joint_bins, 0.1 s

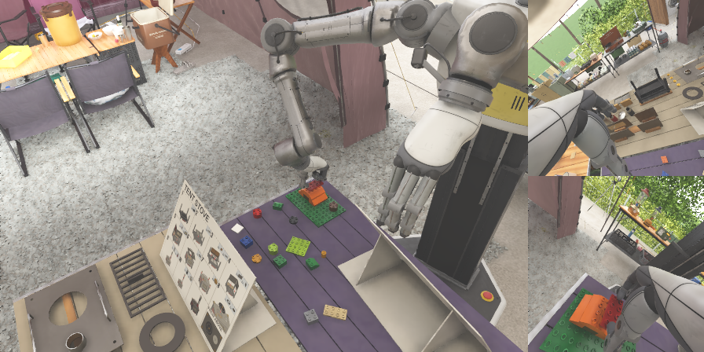R joints 39 77 -92 116 93 -62 -125, 269 -428 84, 0 1 -100, -96 28 0, 29, tips 15 19 122, 17 80 123, 7 48 69, -11 45 62. L joints 91 45 -59 110 67 -97 80, 659 45 623, 0 0 -100, -100 0 0, 104, tips 9 10 133, 25 -112 135, 7 -113 135, -11 -113 131. Torso joints 840. Base. Camera 1090 192 1057, -51 -54 -67, -68 73 -7

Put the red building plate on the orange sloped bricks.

126 127 128 125 127 129 127 33 128 128 128 128 128 128 128 128 128 128 128 128 128 128 128 128 128 128 128 255 128 128 128 128 128 128 128 128 128 128 128 128 128 128 128 128
